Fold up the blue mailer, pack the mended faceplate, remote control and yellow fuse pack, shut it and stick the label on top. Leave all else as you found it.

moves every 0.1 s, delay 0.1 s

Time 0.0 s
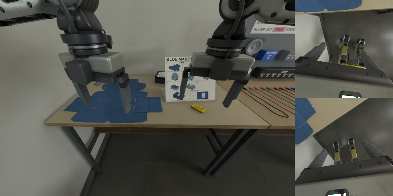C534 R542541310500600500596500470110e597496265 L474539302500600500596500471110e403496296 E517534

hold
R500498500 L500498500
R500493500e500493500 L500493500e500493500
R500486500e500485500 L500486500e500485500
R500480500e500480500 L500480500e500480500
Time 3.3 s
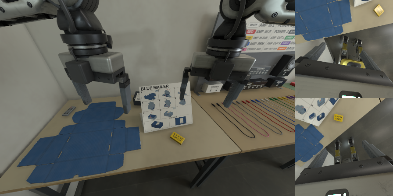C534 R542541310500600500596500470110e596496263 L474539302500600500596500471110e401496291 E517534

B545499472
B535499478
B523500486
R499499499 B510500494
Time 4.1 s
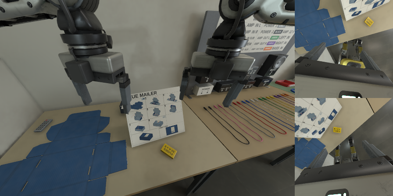C534 R542541311500600500596500470110e597497265 L474539302500600500596500471110e403496296 E517534

L499500500 B499500542
B499500551
R499500500 B499500559
B498500565
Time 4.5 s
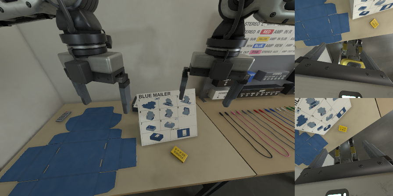C534 R542541311500600500596500470110e597496265 L474539302500600500596500471110e403496296 E517534

B498500570
B498499575
B497499578
L500500500 B497500579
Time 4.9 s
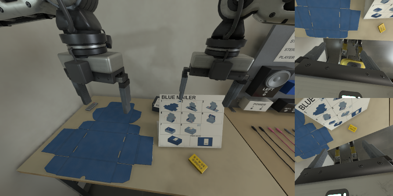C534 R542541311500600500596500470110e597496265 L474539302500600500596500471110e403496296 E517534

B497500579
B498500579
R500500500 B498500577
B498500573
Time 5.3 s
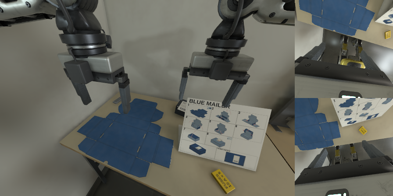C534 R542541311500600500596500470110e597496265 L474539302500600500596500471110e403496296 E517534

B497500567
B497500561
B498500555
R501500500 B499500547
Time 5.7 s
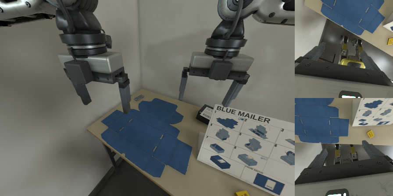C534 R542541311500600500596500470110e597496266 L474539302500600500596500471110e403496296 E517534

B499500538
B499500528
R501500499 L501500500 B499500518
B500500508
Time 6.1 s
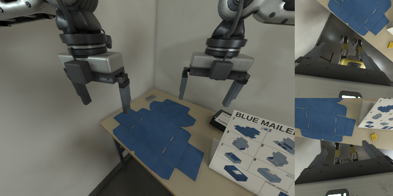C534 R542541310500600500596500470110e597496265 L474539302500600500596500471110e403496296 E517534

hold
hold
hold
hold
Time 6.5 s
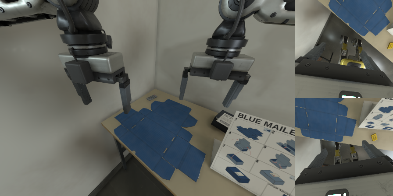C534 R542541310500600500596500470110e597497265 L474539302500600500596500471110e403496296 E517534

E498505
E492525
E485550
E480566
E482561
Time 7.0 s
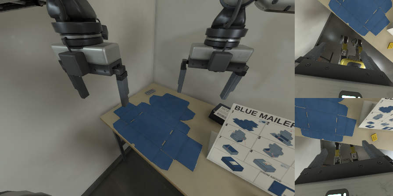C541 R539539313500600500597500474110e596494270 L471536302500600500597500474110e401494294 E515542

hold
hold
hold
hold
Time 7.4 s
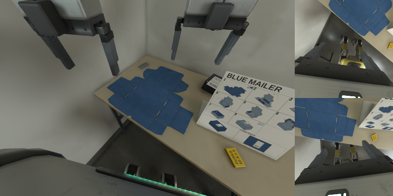C551 R535535318500600500598500479110e594491277 L468533303500600500598500479110e398491291 E512551

hold
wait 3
R497502500499501501500
R493507499498503504500
R487512497497506508500
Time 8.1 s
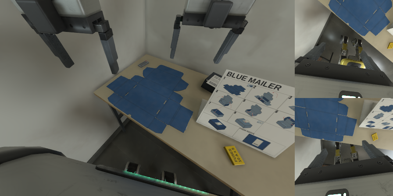C551 R533537318497600499597502477110e594492278 L468533303500600500598500479110e398491291 E512552

R481516495495510511500
R474520494493513514500e503513505
R468522492491516516500
R464523489487519518500
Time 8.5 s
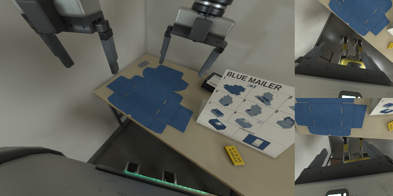C551 R522545315477597491589518458110e595498280 L468533303500600500598500479110e398491291 E512552

R460522487483523520500
R458519486479527522500e506527506
R456515485475529522500e507528504
R457511486470532522500e506532504
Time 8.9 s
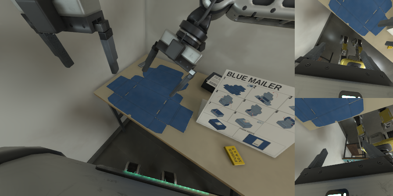C551 R504553309443579480558522422110e598509283 L468533303500600500598500479110e398491291 E512552

R459507489464534521500
R462503493460535520500
R467502497456536519500
R473503502453536518500
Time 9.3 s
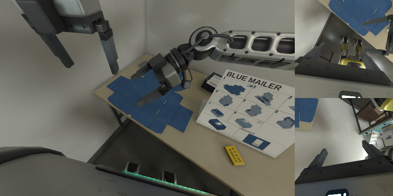C551 R487556306412545482509478403110e600524284 L468533303500600500598500479110e398491291 E512552

R480505508450534517500
R487508512449533516500
R493514513449532515500
R499520513450530513500
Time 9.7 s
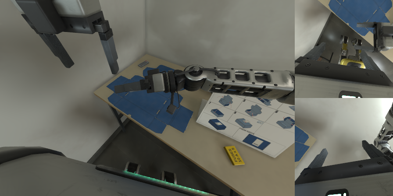C551 R481559310402516508482416449110e602539281 L468533303500600500598500479110e398491291 E512552

R504525512452528512500
R507528510455526511500e502531486
R509530507459524510500e501526487
R510531504463522509500e501521489
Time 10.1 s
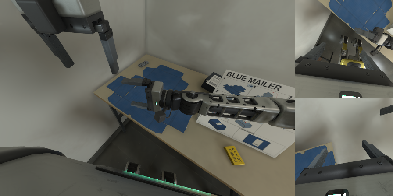C551 R483571315408515536493403521110e603552275 L468533303500600500598500479110e398491291 E512552

R510530501468519507500
R510527499473516505500
R509523497478513504500e500511492
R507518497483510503500e500508494
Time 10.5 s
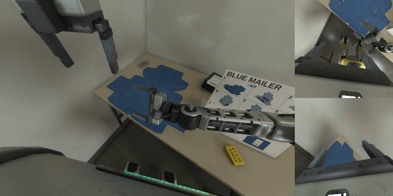C551 R488583314417526550512421560110e603559271 L468533303500600500598500479110e398491291 E512552

R505512497489507502500e500505496
R503506498495504501500e500502498
hold
hold
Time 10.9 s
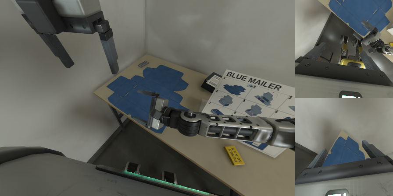C551 R489587313420529553518427566110e603561270 L468533303500600500598500479110e398491291 E512552

hold
L501500500
L504501499499499498500
L508503498497497496500
L512505497495494494500
L517506495493492492500e502509508
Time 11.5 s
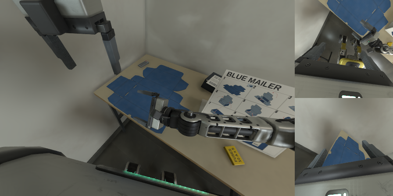C551 R489587313420529553517427566110e603560270 L470534303504600497598495482110e398492292 E512552

L522506493491490490500e502512510
L526506492488488488500e502512510
L530505491486486487500e502514511
R500501500 L533503491483484486500e502517512
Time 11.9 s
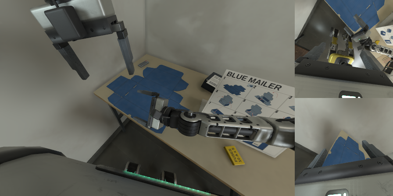C551 R489586313420529553517427566110e603560270 L480537299521596484598479501110e399497297 E512552

L535500491480481486500e502519512
L537496492476478486500e501520511
L538493494472476485500e501523510
L539490497469475486500e501527511
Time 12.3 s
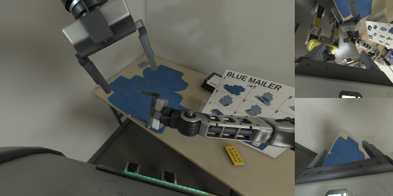C551 R489587313420529553517427566110e603561270 L496536296548581465586466539110e400506302 E512552

L537486502466473487500e502530510
L536483508462472488500e501531508
L532482516458472489500e501532506
L528483524455472490500e498532503
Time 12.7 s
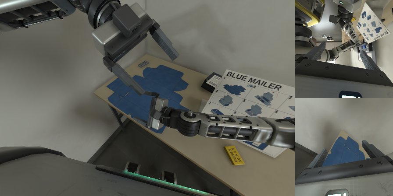C551 R489587313420529553517427566110e603560270 L510531296573552456560482578110e401515305 E512552

Re499500500 L523485532453472490500e499534501
L518489540451472491500e497534498
L511495547449473491500e499536496
L505503552449475491500e498534494
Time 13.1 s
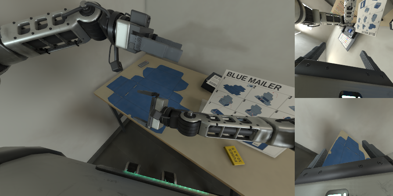C551 R489587313420529553517427566110e603560270 L522524312596508473520547586110e401533305 E512552

L498512555449476491500e498532492
L492520556449476491500e496531489
L486529555450476491500e497530487
L481537552453477490500
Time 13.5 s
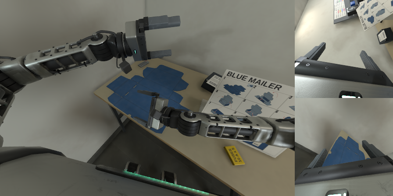C551 R489586313420529553517427566110e603560270 L520531336599489513507595532110e399546301 E512552

L477544547456477490500
L474549541458478490500
L472551533461479490500
L471552526464480491500
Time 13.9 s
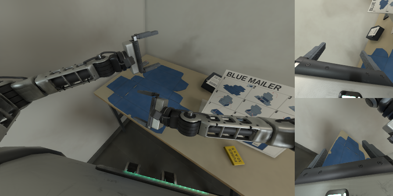C551 R489587313420529553517427566110e603561270 L510551356586496550521593470110e398557294 E512552

L470551520468481492500e496514486
L471548515472482493500e496512487
L473544510476483494500e497511488
L477538505480485495500e498508490
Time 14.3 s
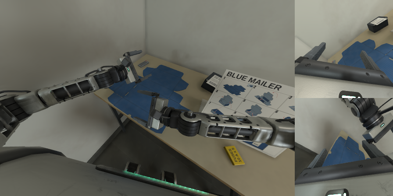C551 R489586313420529553517427566110e603560270 L497572364570516570544567441110e396562288 E512552

L480532502484488496500
L484525501488491497500
L489518500492493498500
L494510500495496499500
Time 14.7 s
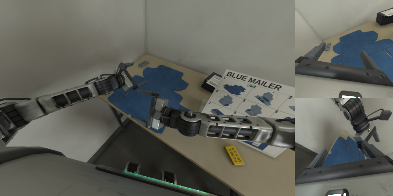C551 R489587313420529553517427566110e603560270 L489585365559529576558550436110e396565285 E512552

hold
L499501500
L500500500
hold
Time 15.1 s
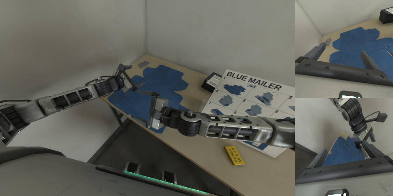C551 R489587313420529553517427566110e603560270 L488587365557531576560548436110e395565285 E512552

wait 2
R500501501495504497496 L500501502495499502500
R501502502490507494493 L499503504490497504496
R501503502489509492500 L497504505487497505500
R502504500488509491500 L497505505486497506500
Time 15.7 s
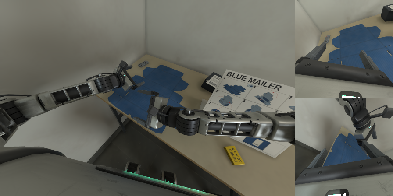C551 R490587314428541556519434573110e600556275 L487588367553543573560543432106e396560290 E512552

R502504500487510491500 L497505506485497507500
R502504500487510491491 L498505505484497507495
R502504500488510491500 L497504505484497506500
R503503500487510491496 L497505504484497506500
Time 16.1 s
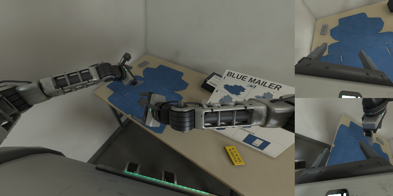C551 R490589314443560556522446581094e594550283 L486590369545563563559532426101e399554297 E512552

R503503501487510491500 L497504504484497507500
R502503500487510491496 L498504504484497507495
R502503500487510491500 L497504505485497507500
R502502499487510491496 L497504504485497506500
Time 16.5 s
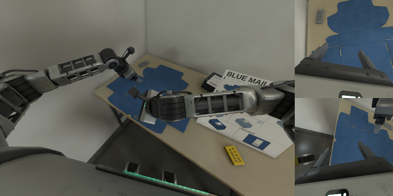C551 R492590314460577549529460587086e586545290 L485592371534581548560520423096e406551304 E512552

R503502499488511492500 L497503504484497506500
R503502499488511491496 L497503504484497507496
R502502499487510491500 L498503503485497507500
R502502499487510491495 L498502503486497506500
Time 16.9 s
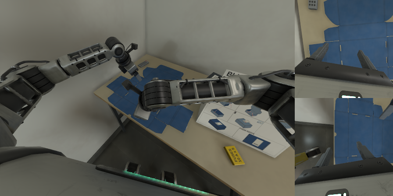C551 R493591313478590538539472588078e577542294 L484594373524593528562508422092e415548311 E512552

R502502498487510492500 L497502503488497505500
R503502498487510492497 L498501502490497505500
R503501498488510491500 L499501501494498503500
R502501498489509492496 L500500501498500501497
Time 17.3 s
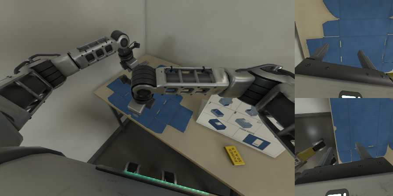C551 R494592312495598522549484586070e569540296 L483594373517597515565500424092e422546315 E512552

R501500498489508493500 L499500500500500500497
R502500498490508493500
R501500499494505495500
hold
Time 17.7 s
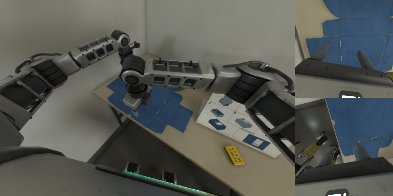C551 R494592312506600508557490582066e563540297 L483594373517597515565500424089e422546315 E512552

hold
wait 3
R501501500
hold
hold
